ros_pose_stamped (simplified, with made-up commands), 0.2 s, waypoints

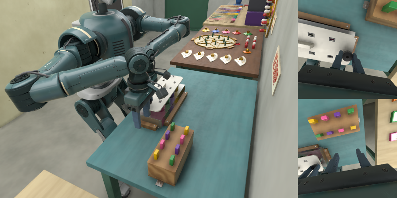R 382 -341 195, 0 0 -100, 0 -100 0, 53. L 309 -152 125, 1 1 -100, -2 -100 -1, 29. Base. Camera 645 -785 627, -38 73 -57, 90 43 -5
right_pose: {position: {x: 0.3823, y: -0.3406, z: 0.1950}, orientation: {x: -1.000, y: 0.001, z: 0.000, w: 0.000}}
right_gripper: {position: 0.0528}
left_pose: {position: {x: 0.3086, y: -0.1519, z: 0.1253}, orientation: {x: -1.000, y: 0.012, z: -0.006, w: 0.006}}
left_gripper: {position: 0.0286}
base: {forward: 0.0000, left: 0.0000, turn_left: 0.000}

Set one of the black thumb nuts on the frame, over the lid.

left_pose: {position: {x: 0.3086, y: -0.1519, z: 0.1233}, orientation: {x: -1.000, y: 0.012, z: -0.006, w: 0.006}}
left_gripper: {position: 0.0248}
